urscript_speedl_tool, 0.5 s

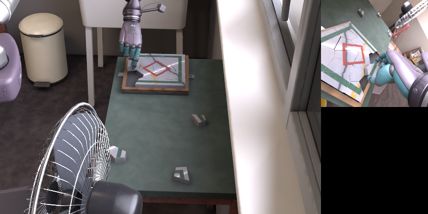R -85 999 1583, -11 99 -3, 8 -2 -100, 28, tips 16 17 124, 15 75 125, 6 45 62, -10 43 56, -22 41 51. Base. Camera 1052, 1 60 80, 100 -1 0

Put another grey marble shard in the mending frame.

speedl(in_tool([0.004, 0.000, 0.022, 0.00, 0.00, 0.00]), a=5)
rq_move(222)
set_thumb([0.000, 0.000, 0.000])
set_index([0.000, 0.000, 0.000])
set_middle([0.000, 0.000, 0.000])
set_ring([0.000, 0.000, 0.000])
set_little([0.000, 0.000, 0.000])
set_base([0.000, 0.000, 0.000])
